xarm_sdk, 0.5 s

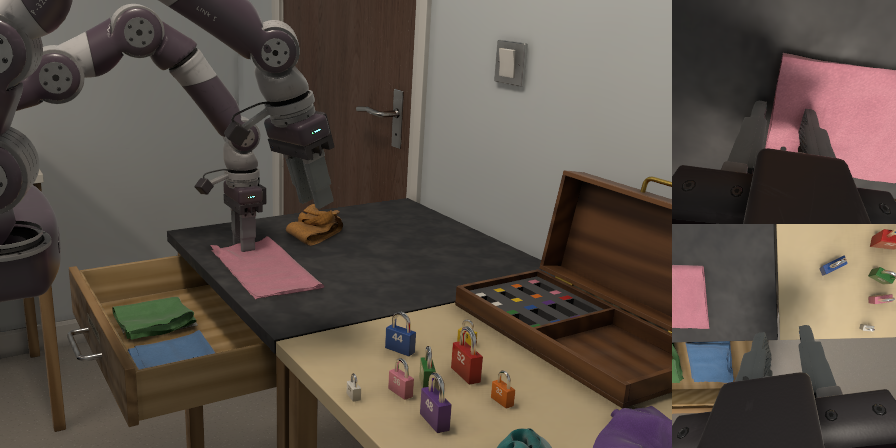R 485 -300 1050, 28 0 -96, 17 -98 5, 30. L 529 120 834, 0 -2 -100, 1 -100 2, 34. Base. Camera 10 -1281 1363, 44 84 -31, 89 -46 2
right.set_servo_cartesian([485.1, -300.5, 1049.7, 176.9, -16.1, 10.9])
right.set_gripper_position(271)
left.set_servo_cartesian([528.9, 119.9, 833.6, 179.1, -0.1, 0.5])
left.set_gripper_position(308)
base.move(0.0, 0.0, 0.0)

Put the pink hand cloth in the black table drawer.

right.set_servo_cartesian([485.4, -300.5, 1049.7, 176.9, -16.1, 10.9])
left.set_servo_cartesian([528.7, 113.1, 831.5, 176.8, 0.0, 0.0])
left.set_gripper_position(130)
